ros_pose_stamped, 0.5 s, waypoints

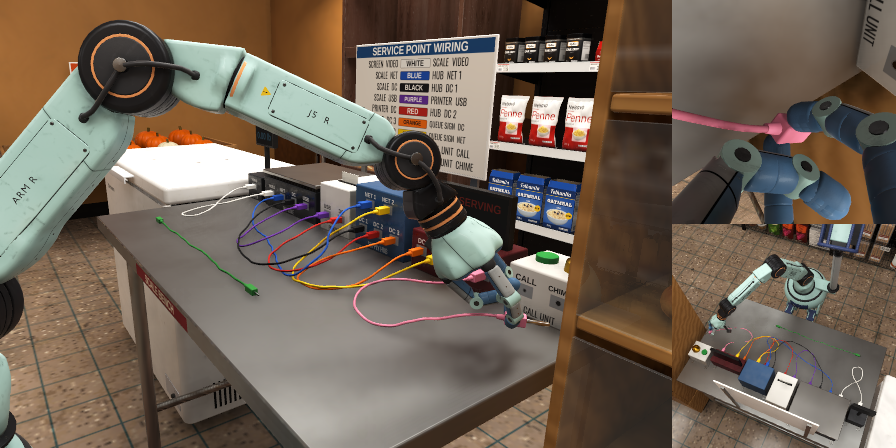R 584 -382 846, 39 -43 -81, 54 -60 58, 20, tips 0 29 102, 13 4 143, -12 1 142. Base. Camera 31 -738 1153, 57 77 -28, 81 -59 1
pose: {position: {x: 0.5839, y: -0.3815, z: 0.8457}, orientation: {x: 0.888, y: 0.342, z: 0.112, w: 0.285}}
gripper: {position: 0.0202}
thumb: {thumb_x: 0.0000, thumb_y: 0.0287, thumb_z: 0.1022}
index: {index_x: 0.0130, index_y: 0.0035, index_z: 0.1431}
middle: {middle_x: -0.0119, middle_y: 0.0013, middle_z: 0.1424}
base: {forward: 0.0000, left: 0.0000, turn_left: 0.000}

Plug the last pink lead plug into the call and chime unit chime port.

pose: {position: {x: 0.5940, y: -0.3942, z: 0.8978}, orientation: {x: 0.757, y: 0.575, z: 0.188, w: 0.247}}
gripper: {position: 0.0051}
thumb: {thumb_x: 0.0000, thumb_y: 0.0287, thumb_z: 0.1023}
index: {index_x: -0.0071, index_y: 0.0014, index_z: 0.1321}
middle: {middle_x: 0.0072, middle_y: -0.0010, middle_z: 0.1318}
base: {forward: 0.0000, left: 0.0001, turn_left: 0.000}
